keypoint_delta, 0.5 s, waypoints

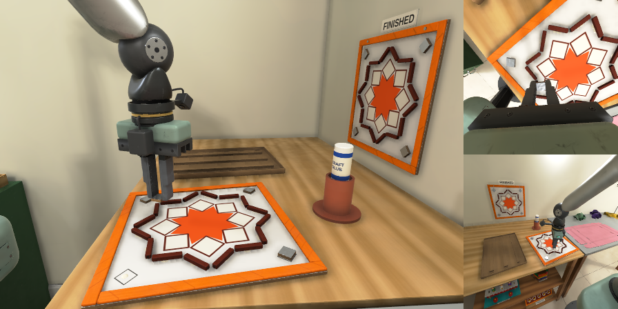R -125 189 413, 0 100 0, 94 0 -34, 18. Base. Camera 1024, 0 29 96, 100 1 0

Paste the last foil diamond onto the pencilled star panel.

R494511387509500506494500496 B500500500
